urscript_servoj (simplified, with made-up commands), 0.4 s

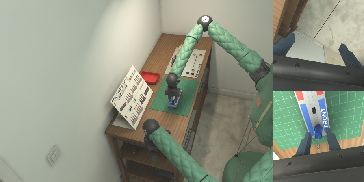R joints -54 131 41 119 102 -62 -15, 674 -289 65, 0 0 -100, -95 32 0, 36. L joints 91 46 -77 96 92 -103 50, 821 258 230, 0 0 -100, 0 100 0, 110. Torso joints 582. Base. Camera 755 1018 1395, 10 -73 -67, -99 -3 -12
right: servoj([-0.9366, 2.2786, 0.7079, 2.0687, 1.7756, -1.0838, -0.2597])
right: rq_move(171)
left: servoj([1.5954, 0.8038, -1.3457, 1.6741, 1.6062, -1.8063, 0.8758])
left: rq_move(0)
set_torso([0.582])
set_base([0.000, 0.000, 0.0000])

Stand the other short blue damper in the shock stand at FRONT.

right: servoj([-0.8505, 2.2332, 0.7380, 2.0701, 1.8457, -1.1820, -0.3121])
left: servoj([1.5946, 0.8040, -1.3461, 1.6750, 1.6055, -1.8055, 0.8763])
set_torso([0.583])
set_base([0.000, 0.000, -0.0001])
